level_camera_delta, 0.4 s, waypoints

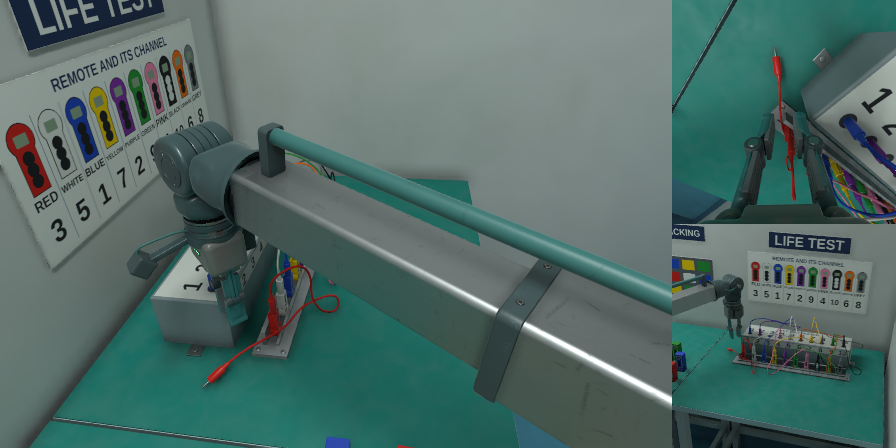R -162 430 472, 1 100 1, -59 0 81, 21. Base. Camera 538, -2 53 85, 100 4 0

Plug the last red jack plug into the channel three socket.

R481531477473501544500 B500500500
